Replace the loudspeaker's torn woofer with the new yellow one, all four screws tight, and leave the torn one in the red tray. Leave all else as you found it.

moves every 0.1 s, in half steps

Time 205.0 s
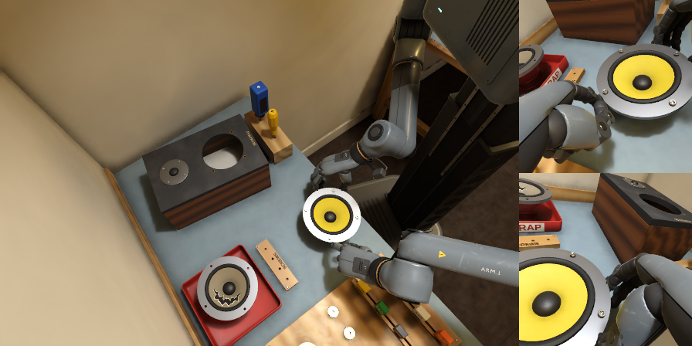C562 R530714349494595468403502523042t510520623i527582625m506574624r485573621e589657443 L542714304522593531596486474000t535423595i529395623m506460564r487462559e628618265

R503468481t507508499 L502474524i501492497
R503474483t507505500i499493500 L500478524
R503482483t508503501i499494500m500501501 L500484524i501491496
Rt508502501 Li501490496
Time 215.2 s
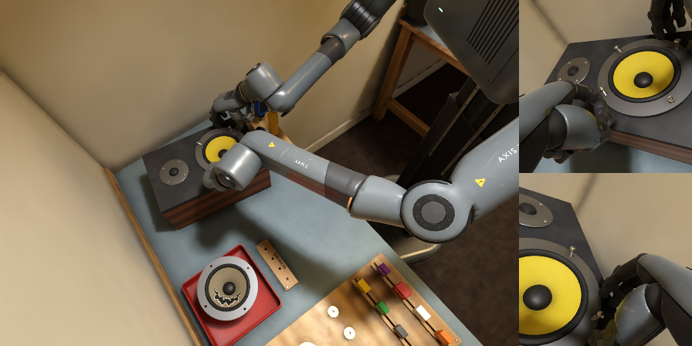C562 R459693394496600497407497536041t516519624i526578625m506576624r485576621e553650447 L464693347522597509591482462000t535423595i529392621m506460564r487462559e555625297

R499504492498498500500 L505500515502504500500
R499504492498496500500t505500500 L507502515502502500500i501492497
R499504494i499494500 L506502513
R500502500498496500500 L503500506504504499500i501492496
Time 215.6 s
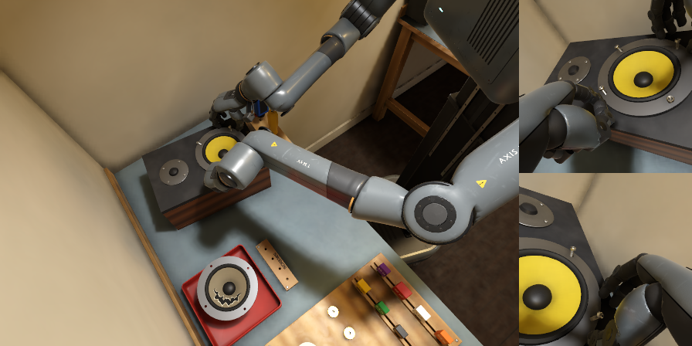C562 R459693395496600497406497534042t516518624i526577624m506576624r485576621e553650447 L464693347522597509592483464000t535423595i529391621m506460564r487462559e556625297

R503502508t505501500 L500498498
R504502513 L496498490i501493497
R503502516i500497500 L496496487
R502500510t499500500 Li500502501
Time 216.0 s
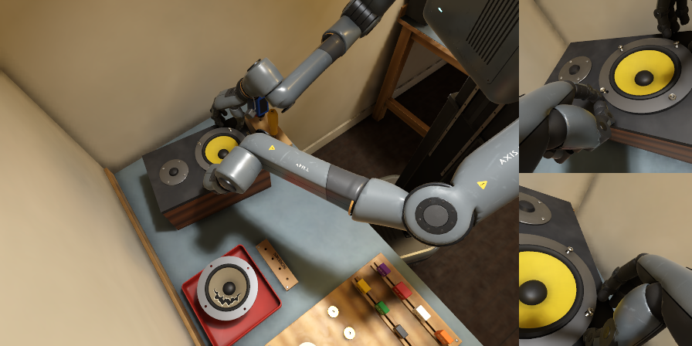C562 R460693397496600496406497533039t521519624i526572625m506576624r485576621e555650449 L464692346522597510591483462000t535423595i530383618m506460564r487462559e556625296

Rt497499500i500502500 Li499506503
Rt496499500i500504500 Li499506503
R500500502
hold
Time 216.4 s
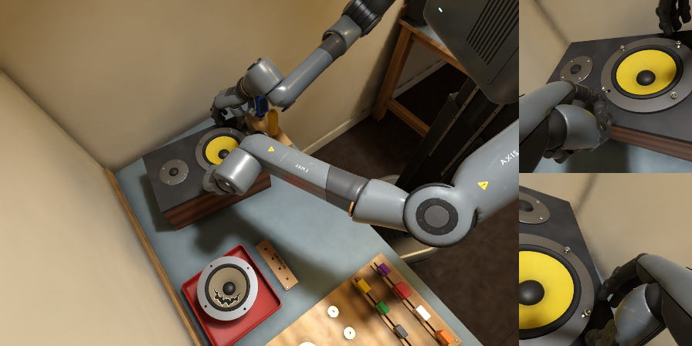C562 R460693397495600496406497533041t518518624i526575625m506576624r485576621e555650450 L464692345522597510591483462000t535423595i530389621m506460564r487462559e556625296

Li500501500
hold
hold
R500490500 L502490500
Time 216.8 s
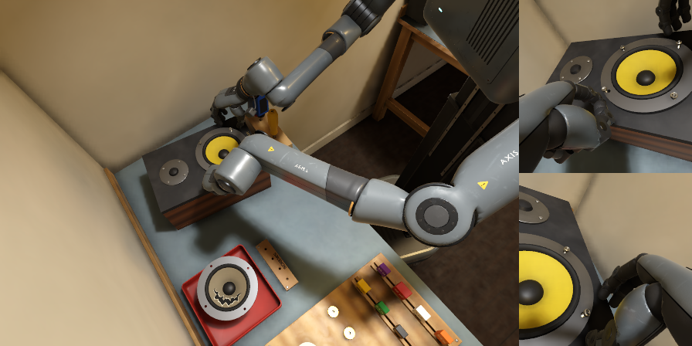C562 R460693398495600496406497533041t517518624i526576625m506576624r485576621e555650450 L464692345522597510591483462000t535423595i530390621m506460564r487462559e556625296

R502478500 L500478500
R504462501502496500500e494494511 L495466505498498502500
R507448507502492500500t500497500i500503500m500503500r500502500e494492521 L486460515495494507500
R515444514500482500500t500492500i501508500m500508500r499508500 L472468527492488512500
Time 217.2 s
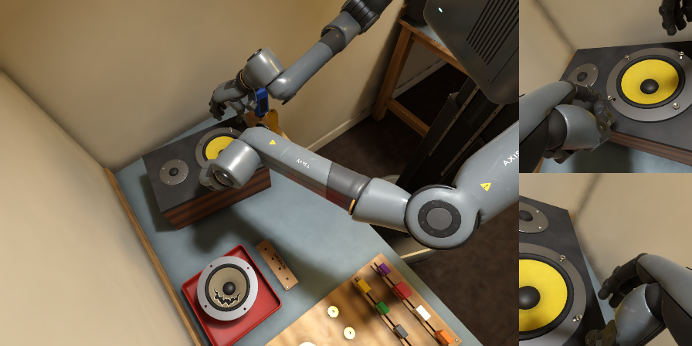C562 R461685398495600497405497530042t517518624i526576625m506576624r485576621e554649452 L462686346520598509592485464000t535423595i530390621m506460564r487462559e556623295

R524444520502474498500t500489500i501511500m500511500r499511500 L460482541491482516500
R529446526502468498500 L454492551489480520500
R529448529502464498500 L454498551488480522500
R529452529502464500500 L466500536491486518500
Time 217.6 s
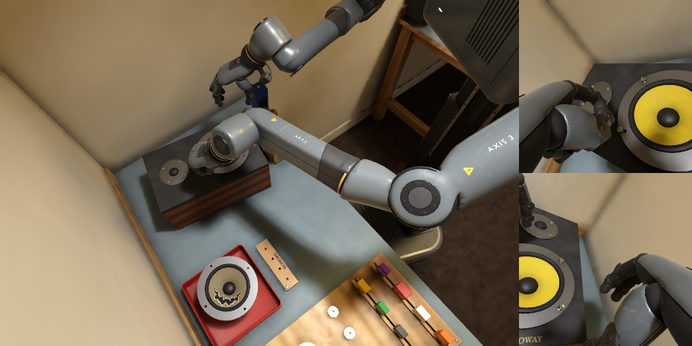C562 R467673403497600497400497507063t517507624i527586625m506587624r484587621e557647463 L452683356506600503597495478000t535423595i530390621m506460564r487462559e552624304

R531456525502466500500t500499500 L478500524494490511500
R533468525504466497500 L490500510497494507500
R531482525504464497500
R531492525502464500500
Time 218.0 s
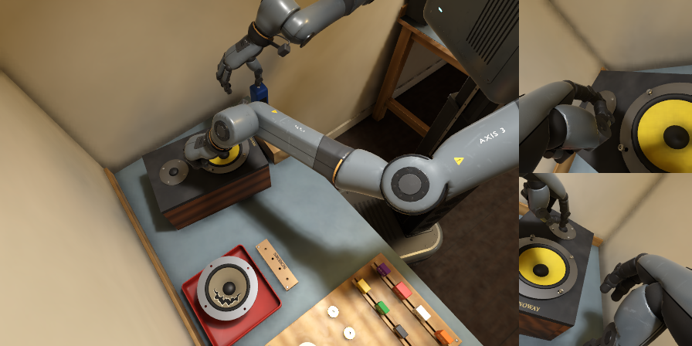C562 R473666409498600499402498480064t517506624i527587625m506587624r484587621e562642474 L449683359500600501599500483000t535423595i530390621m506460564r487462559e550625308

R531498527502466498500
R529502529502466498500
R527504526502468500500
R521512519502474500500
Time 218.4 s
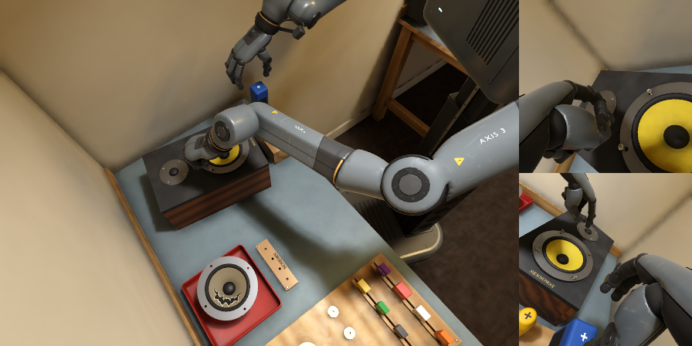C562 R480666415499600500411499455064t517506624i527587625m506587624r484587621e568636484 L449683359500600501599500483000t535423595i530390621m506460564r487462559e551625308

R514520512500484498500
R507522505500492498500
R502518502
hold
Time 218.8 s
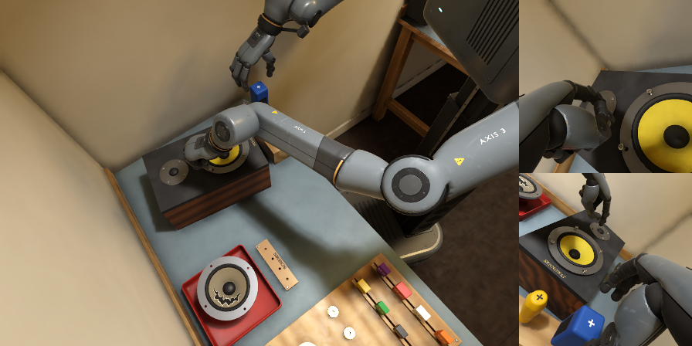C562 R482670417500600500415500448064t517506624i527587625m506587624r484587621e571634487 L449683359500600501599500483000t535423595i530390621m506460564r487462559e551625308

hold
hold
Lt500502502
L500500500t499515515i500501501m500500502r500500501
Lt493547530i500503502m500499505r500499503
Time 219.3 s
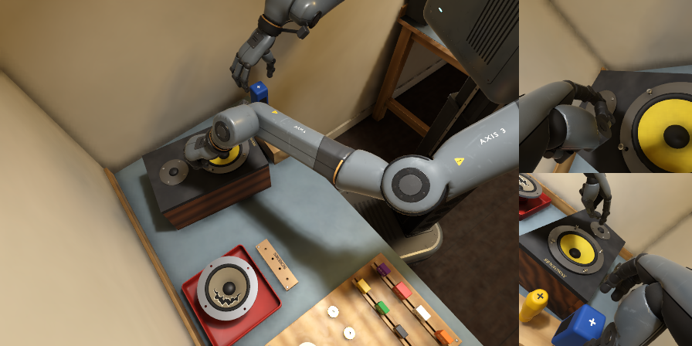C562 R482671417500600500414500448064t517506624i527587625m506587624r484587621e571634486 L449683359500600501599500483000t535426598i530390621m506460565r487462559e551625308

Lt486573528i500504503m500498507r500499504
Lt486569515m500499506r500498506
Lt487551500m500497506
Lt492527495i500502501r500498504
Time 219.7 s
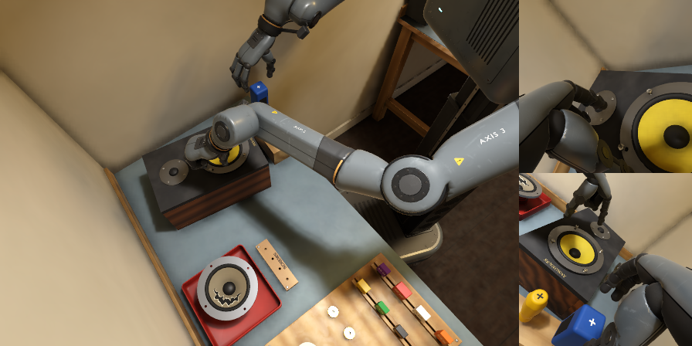C562 R482671417500600500414500448064t517506624i527587625m506587624r484587621e571634486 L449683359500600501599500483057t521500625i529394623m506458572r487461565e551625308

hold
hold
hold
Lt500491501i500503501
Lt500489501i499509501
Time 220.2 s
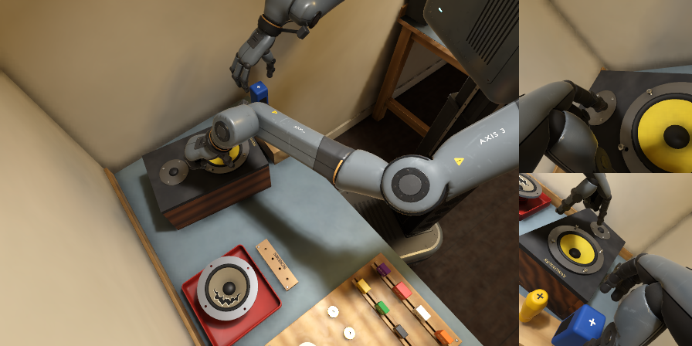C562 R482671417500600500414500448064t517506624i527587625m506587624r484587621e571634486 L449683359500600501599500483069t517511622i529395624m506456575r487459567e551625308

Lt500487501i499511501
Lt500489497i499512500
Lt500487490i499511494
Lt500486485i499511489
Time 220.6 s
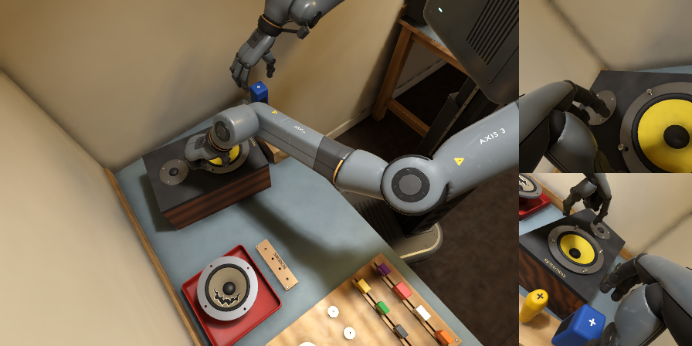C562 R482671417500600500414500448064t517506624i527587625m506587624r484587621e571634486 L449683359500600501599500483044t517494621i527411624m506456575r487459567e551625308

Lt500489487i499512485
Lt500490493i499510489
Lt500490497i499511494
Lt500489499i499510498
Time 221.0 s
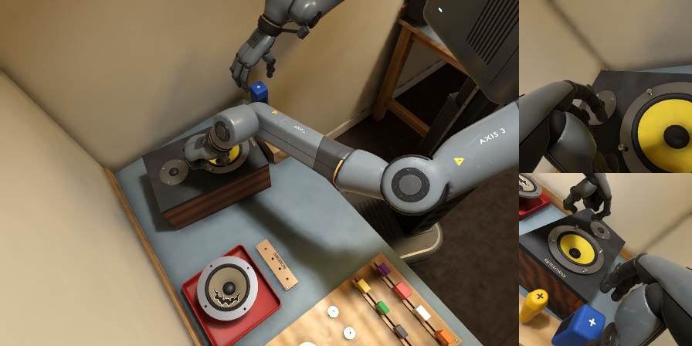C562 R482671417500600500414500448064t517506624i527587625m506587624r484587621e571634486 L449683359500600501599500483023t517480608i527425609m506456575r487459567e551625308

Lt500490499i499511499
Lt500493500
hold
Lt500501500i500501500
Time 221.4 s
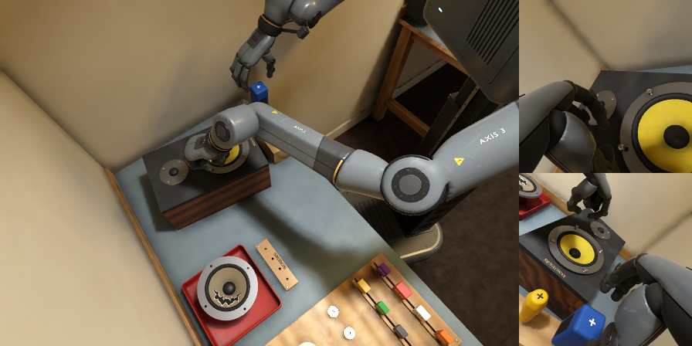C562 R482671417500600500414500448064t517506624i527587625m506587624r484587621e571634486 L449683359500600501599500483008t517470608i526436609m506456575r487459567e551625308

Lt501502499i500506498m500500499r500500498
Lt500503500i500503501m500500501r500501500
Lt500498500i500500501m500500501
Lt501493498i500504498m500500499r500500499
